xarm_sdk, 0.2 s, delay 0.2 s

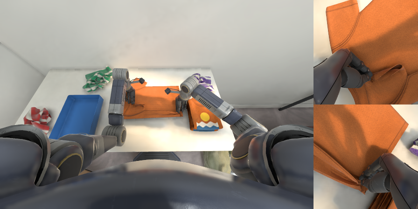R 388 -144 22, -58 0 -81, 81 0 -58, 0, tips 14 44 124, 22 50 126, 5 53 126, -13 47 122, -28 49 109. L 453 167 25, -59 0 -81, -81 -1 59, 0, tips 14 -44 124, 22 -48 125, 4 -52 126, -13 -47 122, -28 -49 109. Base. Head 0 62. Camera 98 -1 660, 47 0 -88, 0 -100 0
right.set_servo_cartesian([388.2, -144.2, 22.1, -144.3, 0.1, 90.2])
right.set_gripper_position(0)
right.move_thumb(13.9, 43.7, 124.0)
right.move_index(21.8, 50.5, 125.7)
right.move_middle(4.8, 53.1, 126.1)
right.move_ring(-12.5, 47.4, 122.1)
right.move_little(-27.6, 48.7, 108.8)
left.set_servo_cartesian([452.7, 166.9, 24.8, 144.1, 0.1, -89.5])
left.set_gripper_position(0)
left.move_thumb(14.0, -43.8, 124.2)
left.move_index(21.7, -47.8, 124.8)
left.move_middle(3.9, -52.4, 126.3)
left.move_ring(-12.5, -46.6, 122.0)
left.move_little(-27.7, -49.0, 108.8)
base.move(0.0, 0.0, 0.0)
head.move(-0.1, 61.9)

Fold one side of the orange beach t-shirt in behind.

right.set_servo_cartesian([389.7, -144.6, 22.2, -144.2, 0.2, 90.3])
right.move_thumb(20.1, 80.0, 102.7)
right.move_index(18.5, 28.6, 114.8)
right.move_middle(5.0, 40.8, 119.8)
right.move_little(-27.1, 49.5, 109.7)
left.set_servo_cartesian([462.3, 166.8, 24.6, 144.1, 0.1, -89.5])
left.set_gripper_position(2)
left.move_thumb(19.8, -80.4, 102.9)
left.move_index(18.5, -27.5, 114.7)
left.move_middle(4.9, -39.6, 119.7)
left.move_ring(-12.6, -46.5, 122.0)
left.move_little(-27.6, -49.0, 108.8)
base.move(0.0, -0.1, 0.0)
